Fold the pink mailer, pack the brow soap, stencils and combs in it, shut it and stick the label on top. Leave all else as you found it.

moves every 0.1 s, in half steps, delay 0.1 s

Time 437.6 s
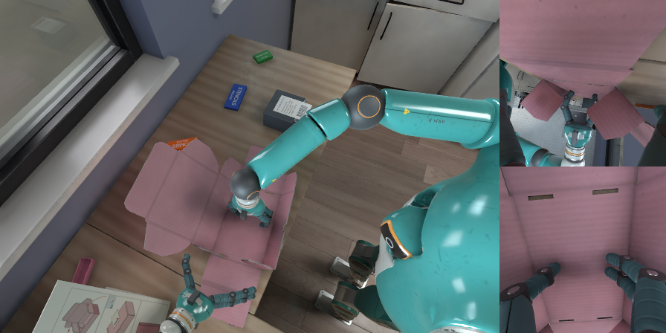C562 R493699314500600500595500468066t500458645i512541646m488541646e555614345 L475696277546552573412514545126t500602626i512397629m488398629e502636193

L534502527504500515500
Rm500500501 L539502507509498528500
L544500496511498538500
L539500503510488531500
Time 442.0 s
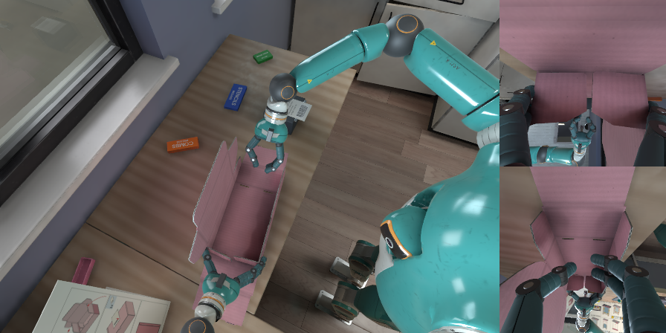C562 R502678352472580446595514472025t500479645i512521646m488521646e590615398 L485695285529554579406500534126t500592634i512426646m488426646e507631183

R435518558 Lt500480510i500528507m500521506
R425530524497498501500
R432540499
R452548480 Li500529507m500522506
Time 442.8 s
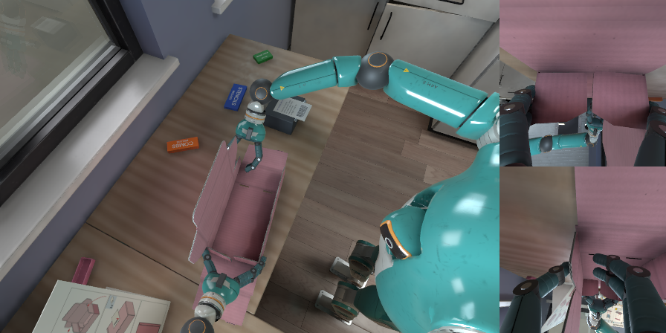C562 R487691354470577443595517473030t500476646i512523647m488523647e577629387 L485695285529554579406500535126t500593634i512427647m488427646e507631183

R549506470519504507500
R541506455521504508500
R530506446523504508500e499430493 Lt500480511i500529506m500522506
R513506440524506511500t500502499
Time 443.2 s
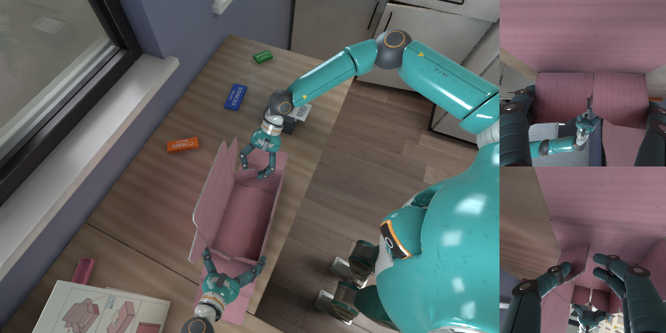C562 R497692346463583458592528473031t500474646i512523647m488523647e584615394 L485695285529554579406500535126t500593634i512427647m488427646e507631183

R498504437525506514500t500503499 Li500528506m500521506
R486508440522506515500 Lt500480510i500526506m500520505
R474506437520502514500t500505499 Lt500468515i500522506m500516505
R465506437517500515500t500506499e445460415
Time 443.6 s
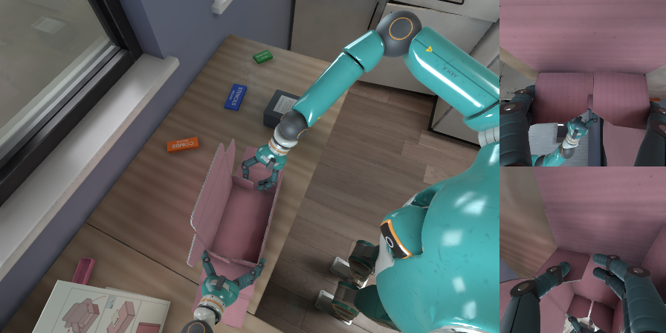C562 R495693336452584475587542474030t500476645i512523647m488523647e574598379 L484695284529554579406501534126t500593634i512427647m488428646e507631183

R459506470517504515500e465496448 Lt500467515i500524506m500517505
R467508485512504512500e479514475
R480500495e490508489 Lt500472512i500525506
R492500498501500503500t500498501e496504498 Lt500475511i500524506m500518505
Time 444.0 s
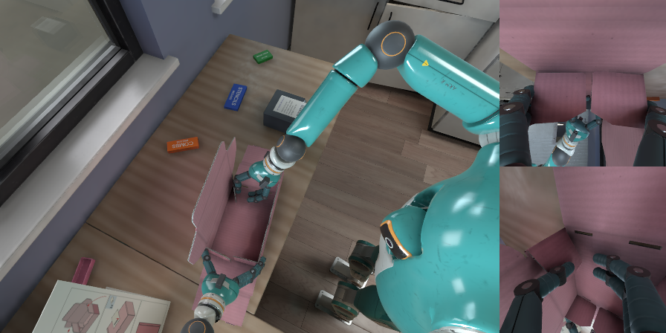C562 R488694332445582484582551476027t500479645i512523647m488523647e568598371 L484695285528554579406500533126t500591635i512425646m488425645e507631183

Re500502500 Lt500476511i500523506
R506500505497498496500t500497501 Lt500477511m500517505
R525498514492498489500e516492518 Lt500474512i500526507m500520506
R536488521487496485500t500504500i500495500m500495500e532504550
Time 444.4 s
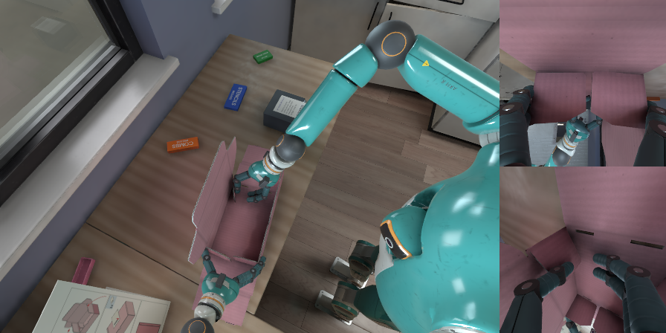C562 R490693333447583482584548476028t500477645i512523647m488523647e570597373 L484695285528554579406500533126t500591635i512425646m488425645e507631183

R536470528483494485500e549522578
R528450531482494487500i500495500m500495500 Lt500475512
R518436522488494492500t500501500i500498500m500498500
R509438509494496495500t500505499i500495499m500495499
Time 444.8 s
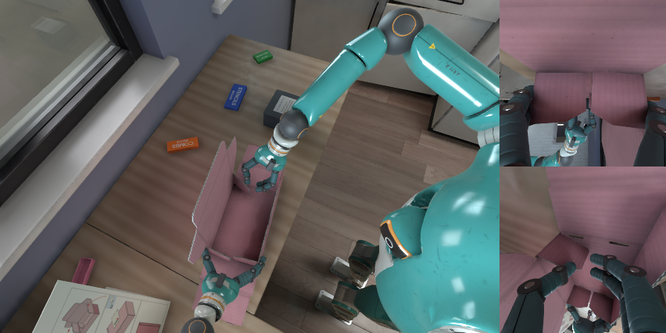C562 R497684338455584470589538474019t500482645i512518647m488518647e581599387 L484695285528554579406500534126t500591635i512425646m488426645e507631183

R502466501t500513495i500489496m500490496
R499492502t500501500i500498500m500498500 Lt500477511i500525506m500519506
Rt500502500i500498500m500498500
Rt500494503i500503502m500503502 Lt500479510i500524506m500518505
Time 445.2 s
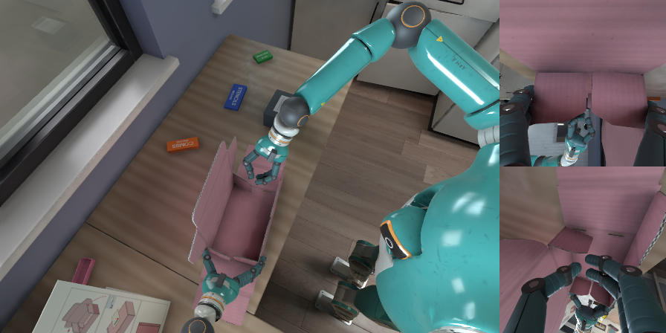C562 R497679338457585469590536474009t500487644i512513646m488513646e582598388 L484695285528554579406500534126t500591635i512425646m488426645e507631183

R513500501500500496500i500502501 Lt500476512i500526507m500520506
R550494506500500482500 Lt500475512i500527507m500521506
R582490510498500471500 Lt500474512i500528507m500522506
R597488510498500466500 Lt500475512i500527507m500521506
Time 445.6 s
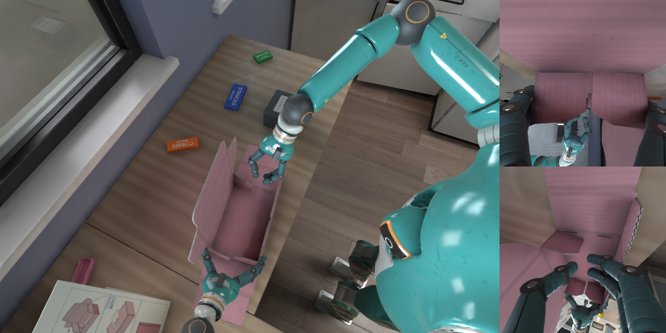C562 R507678339467589468593525474013t500484645i512515647m488514646e586596391 L484695285528554579406500534126t500592635i512426646m488426645e507631183

R595494509499500464500 Lt500476512i500526507m500520506
R591502509499500464500
R574524508498500471500 Lt500477511
R539562507499500484500 Lt500478511i500524506m500518506
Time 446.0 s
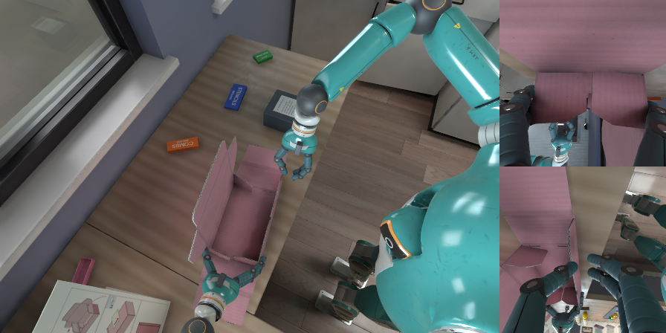C562 R526679341488594467596503473014t500484645i512515647m488514646e593594394 L484695285528554579406500534126t500592635i512426646m488426645e507631183

R502578510 Lt500480510i500523506m500517505
R470548521499500497500e474532494
R447512528 Lt500481510
R437502521500500496500 Lt500478511i500525506m500520506
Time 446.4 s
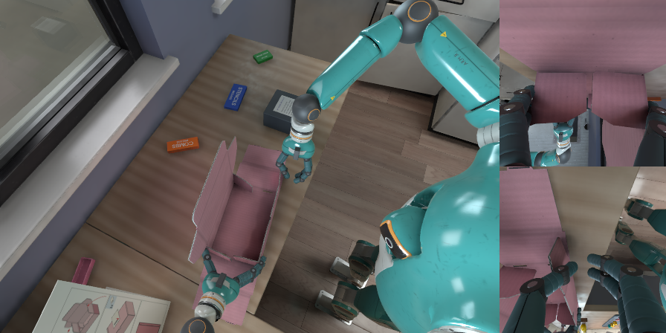C562 R522689345491594467596499473013t500484645i512515647m488514646e588601394 L484695285529554579406500534126t500592634i512426646m488426645e507631183

R433502506498500495500 Lt500477511i500526506
R431502492498500495500
R434502480500500496500
R443502467499502493500 Lt500476512m500521506
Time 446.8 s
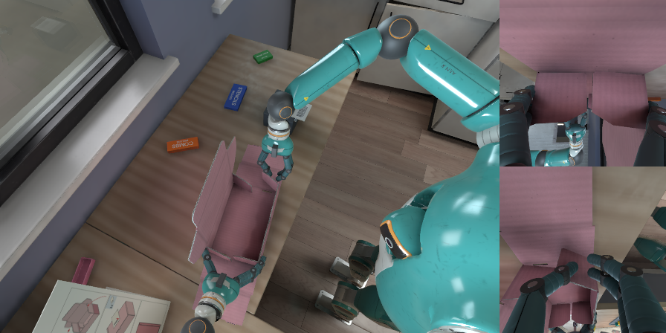C562 R509689344496594466596495473013t500485645i512515647m488514646e577608386 L484695285528554579406500534126t500592634i512426647m488427646e507631183

R454504456498500490500 Li500527506
R466506440496500489500 Lt500475512m500521506
R480506424494502489500 Lt500468514i500523506m500518505
R497504417493502490500m500494500
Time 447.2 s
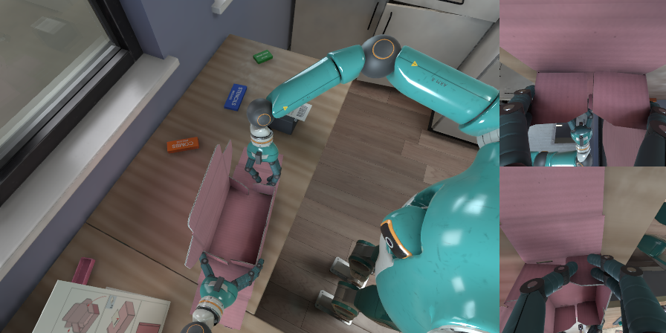C562 R502690336504593464595486474015t500484645i512515647m488516646e568612377 L484695283528554579406500534126t500592634i512427646m488427646e507631182

R511506443497502492500 Lt500467514i500526506m500520505
R511502481 Li500529507m500523507
Lt500469513m500523507
Lt500472512i500529507
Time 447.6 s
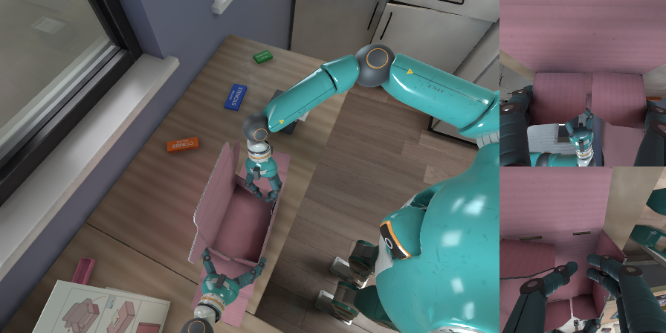C562 R504690328507592462595482474012t500484645i512514646m488513646e566613374 L484695285529554579406499535126t500590636i512424646m488425645e507631183

R496498509503500504500m500501501 Lt500474512i500527507m500522507
R488490536503500512500m500502501 Lt500475511i500526507m500520506
R485470555503500517500t500494500i500507500m500509501 Lt500477511i500525507m500519506
R491436547503502512500t500483500i500515500m500520500 Lt500478511i500524507
